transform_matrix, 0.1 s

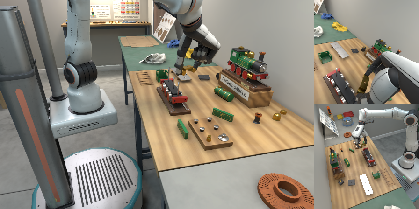R 424 -321 1015, -5 24 -97, 98 21 0, 45, tips 22 18 177, 21 104 178, 9 65 89, -14 61 79, -31 59 72. Base. Camera -11 -928 1260, 39 78 -48, 90 -44 1
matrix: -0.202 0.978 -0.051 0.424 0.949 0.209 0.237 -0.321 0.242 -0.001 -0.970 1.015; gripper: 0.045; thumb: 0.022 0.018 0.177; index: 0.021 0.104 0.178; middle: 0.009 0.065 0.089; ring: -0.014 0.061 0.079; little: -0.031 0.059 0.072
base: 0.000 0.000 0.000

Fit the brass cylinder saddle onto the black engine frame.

matrix: -0.060 0.998 -0.015 0.408 0.970 0.062 0.234 -0.324 0.235 0.000 -0.972 1.015; gripper: 0.030; thumb: 0.023 0.034 0.176; index: 0.023 0.089 0.175
